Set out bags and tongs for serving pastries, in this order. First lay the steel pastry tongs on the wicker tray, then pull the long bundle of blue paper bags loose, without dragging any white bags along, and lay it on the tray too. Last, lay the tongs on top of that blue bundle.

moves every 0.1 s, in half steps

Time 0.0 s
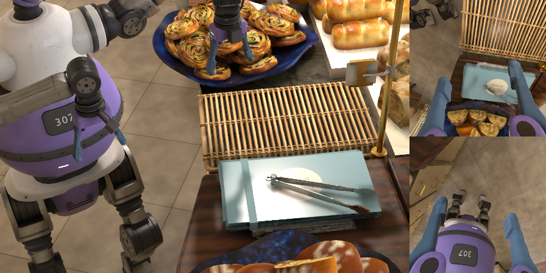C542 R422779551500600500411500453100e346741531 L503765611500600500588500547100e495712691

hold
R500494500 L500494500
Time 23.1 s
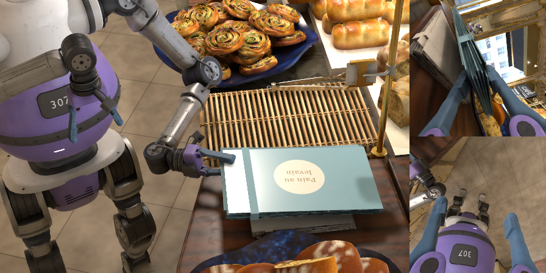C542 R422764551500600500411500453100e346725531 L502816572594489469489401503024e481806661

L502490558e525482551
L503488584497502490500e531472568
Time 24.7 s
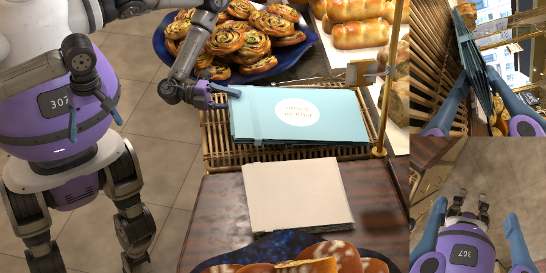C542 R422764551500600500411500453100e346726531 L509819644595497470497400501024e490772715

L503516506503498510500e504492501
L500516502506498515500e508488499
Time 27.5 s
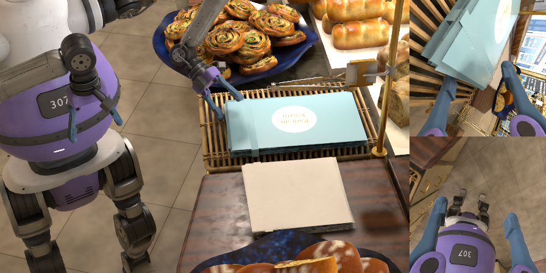C542 R422764551500600500411500453100e346725531 L501825641561554442561421491080e508728691

L486502500
L496500501501500504500
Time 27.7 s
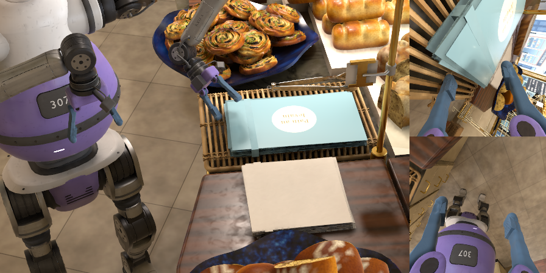C542 R422764551500600500411500453100e346725531 L500825641559556442563423491080e508727690

hold
hold
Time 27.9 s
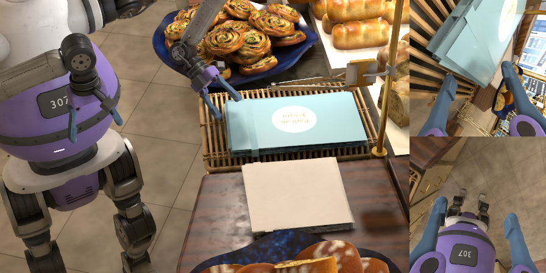C542 R422764551500600500411500453100e346725531 L500825641559556442564424491080e508726689

L497488508500510500478e500478474
L494474517500520500500e500454452
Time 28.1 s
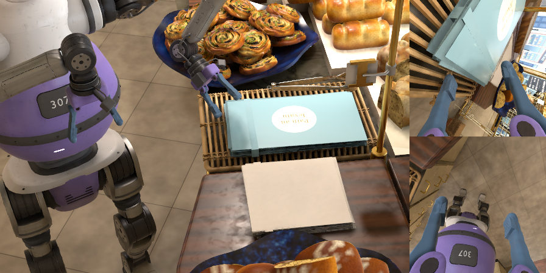C542 R422764551500600500411500453100e346726531 L500823642556556439563424487080e508724687

L491464525500526500500e498442438
L492458531502530500500
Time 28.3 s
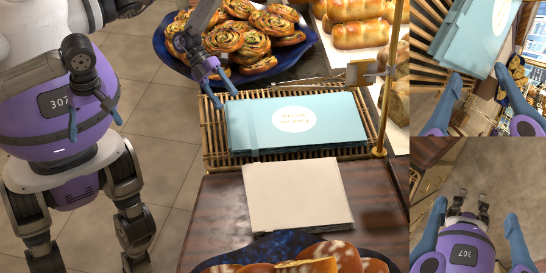C542 R422764551500600500411500453100e346725531 L499819646549556434562424480058e508718680

L503458534508530501500
L517458536514526502500
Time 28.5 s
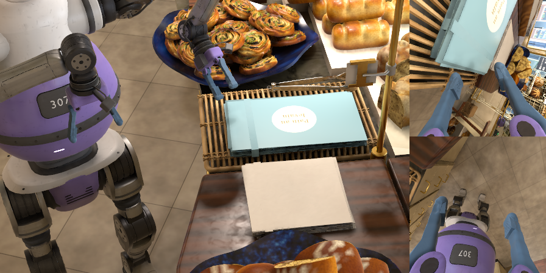C542 R422764551500600500411500453100e346725531 L499815649543558431560425473058e506710672

L531460534523522503500
L543466533529518502500
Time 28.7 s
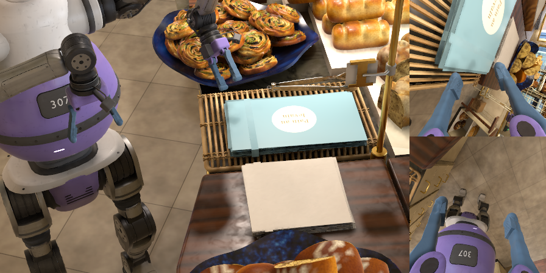C542 R422764551500600500411500453100e346725531 L503809653534567434557429458058e503702663

L546474530530516500500e454434456
L548480530530516498500e454438488
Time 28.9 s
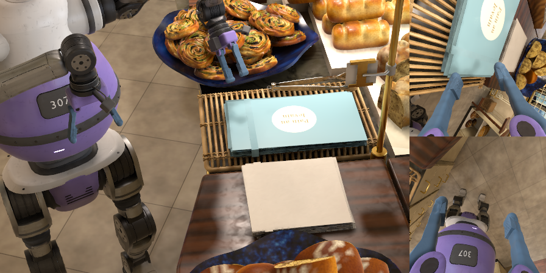C542 R422764551500600500411500453100e346726531 L507807656531572439555433450058e497695657

L550484530530516496500e460448499
L550488528529516494500e467458507
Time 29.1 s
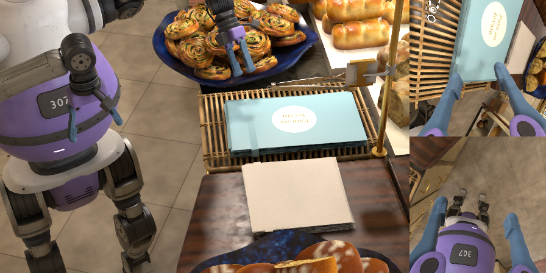C542 R422764551500600500411500453100e346726531 L514805660528580447549441436058e493689657

L552492523529516492500e471462526
L552496523529516490500e475468538
